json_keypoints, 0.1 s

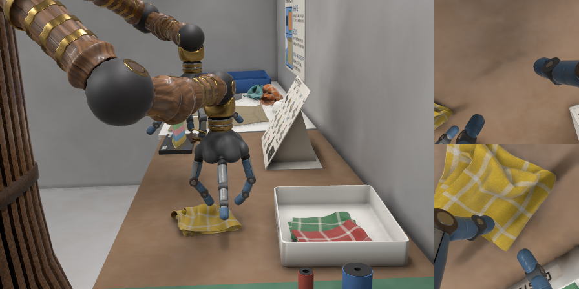R 533 -47 69, 1 0 -100, 100 4 1, 50, tips 0 -35 179, 145 0 158, 0 34 179, -146 0 158. L 439 276 174, 0 1 -100, -35 94 1, 99, tips 0 59 179, 143 0 161, 0 -60 179, -146 0 158. Base. Camera 589 -1220 522, -5 97 -26, 100 5 -4
{"right": {"points": [532.4, -46.1, 189.3, 498.5, -48.1, 69.1, 568.1, -45.1, 69.6], "thumb": [0.0, -34.9, 178.8], "index": [145.4, 0.1, 157.6], "middle": [0.1, 34.4, 179.2], "ring": [-145.8, 0.1, 157.6]}, "left": {"points": [439.3, 275.4, 293.9, 418.4, 332.2, 174.4, 460.6, 220.5, 173.5], "thumb": [0.0, 59.4, 179.0], "index": [142.6, 0.1, 160.6], "middle": [-0.1, -59.6, 179.0], "ring": [-145.7, -0.1, 157.6]}, "base": [0.0, 0.0, 0.000]}

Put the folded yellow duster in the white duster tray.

{"right": {"points": [533.5, -45.0, 188.7, 500.2, -46.3, 68.5, 568.0, -42.9, 68.9], "thumb": [0.0, -32.9, 178.8], "index": [145.8, 0.1, 156.9], "middle": [0.1, 33.3, 179.2], "ring": [-146.4, 0.2, 157.3]}, "left": {"points": [439.4, 275.5, 293.9, 418.4, 332.4, 174.3, 460.8, 220.4, 173.5], "thumb": [0.0, 59.3, 179.0], "index": [146.1, 0.1, 157.2], "middle": [-0.1, -60.0, 179.1], "ring": [-145.8, -0.1, 157.5]}, "base": [0.0, -0.1, 0.000]}
